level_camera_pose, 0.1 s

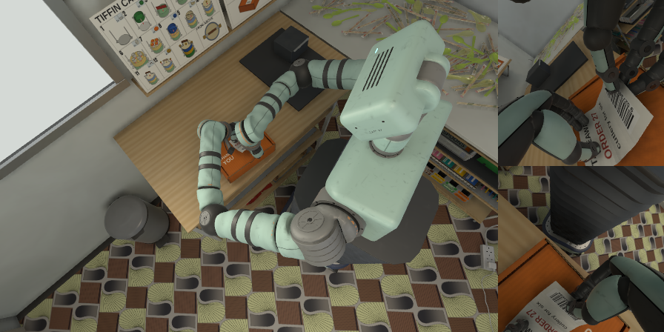R -74 887 409, -39 76 52, 46 64 -61, 0, tips 12 29 104, 16 41 105, 4 44 104. L -122 921 469, -1 100 0, -63 -1 -78, 26, tips 13 -19 104, 17 -58 105, 3 -59 105. Base. Camera 1764, -8 93 35, 100 9 0
R482722352461576552546564439000t500500500i500500500m500500500 L469730367499600500437499422026t500500500i500500500m500500500 B500500500

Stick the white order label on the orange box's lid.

R481722352461576552546564439022t500489501i500519500m500513501 L469731367499600499437499422028t501499500i500497501m500499502
